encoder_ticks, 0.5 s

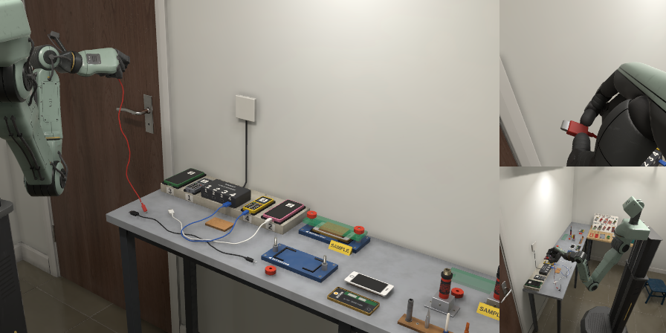R joints -25 26 137 -50 -96 66, 631 77 1253, 81 13 -58, 35 -89 29, 4, tips 22 39 128, 24 70 131, 8 54 75, -13 52 67. Torso joints 653. Base. Camera -977 -1083 1728, 85 37 -38, 40 -92 0
1759,2344,3611,1481,955,2797,4,22,39,128,24,70,131,8,54,75,-13,52,67,653,0,0,2048

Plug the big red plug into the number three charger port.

1826,2517,3546,1461,871,2746,0,23,45,126,25,64,128,8,54,75,-13,52,67,653,0,0,2048
